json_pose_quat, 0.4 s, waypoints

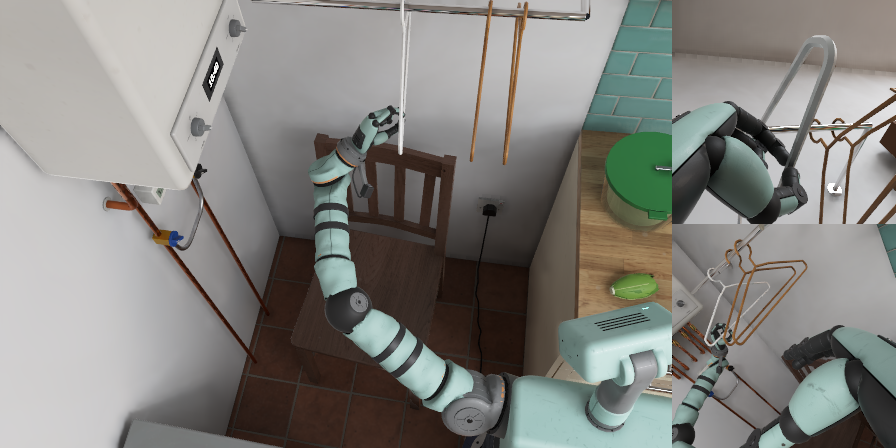R 325 -75 1426, -35 91 -21, 93 32 -15, 81, tips 13 -10 103, 18 89 104, 3 90 105. L 534 428 1374, 57 -82 3, -3 -5 -100, 0, tips 15 -29 91, 16 -46 92, 5 -37 53. Camera -244 299 2356, 46 19 -87, 20 -97 -11
{"right": {"position": [0.325, -0.075, 1.426], "rotation": [0.545, -0.490, -0.603, -0.315], "gripper": 0.081, "thumb": [0.013, -0.010, 0.103], "index": [0.018, 0.089, 0.104], "middle": [0.003, 0.090, 0.105]}, "left": {"position": [0.534, 0.428, 1.374], "rotation": [0.197, -0.228, 0.659, -0.689], "gripper": 0.000, "thumb": [0.015, -0.029, 0.091], "index": [0.016, -0.046, 0.092], "middle": [0.005, -0.037, 0.053]}}

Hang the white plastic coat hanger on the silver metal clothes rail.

{"right": {"position": [0.325, -0.074, 1.426], "rotation": [0.546, -0.488, -0.604, -0.316]}, "left": {"position": [0.534, 0.428, 1.373], "rotation": [0.199, -0.224, 0.662, -0.687], "gripper": 0.014, "thumb": [0.014, -0.019, 0.091], "index": [0.014, -0.059, 0.091], "middle": [0.005, -0.037, 0.057]}}
